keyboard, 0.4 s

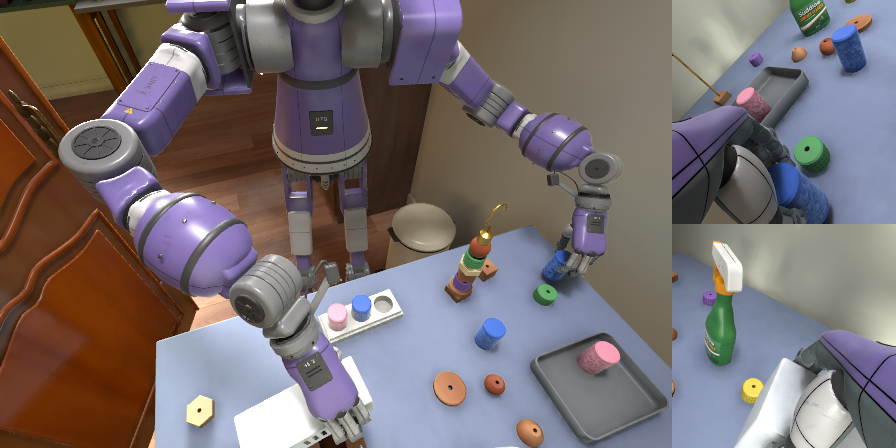R 6 548 137, 22 97 10, 42 0 -91, 63, tips 15 7 124, 21 85 125, 4 86 125, -13 86 121. L 523 668 449, 0 100 0, 14 0 99, 36, tips 15 -20 124, 24 -71 126, 6 -71 125, -10 -41 63. Base. Camera 747, -2 76 65, 100 2 0

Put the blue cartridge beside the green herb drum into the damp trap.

R> x15 L> a33 r77 s35 x15 thumb 1 -8 -4 index -1 5 -2 middle 0 4 -2 ring 0 0 -3
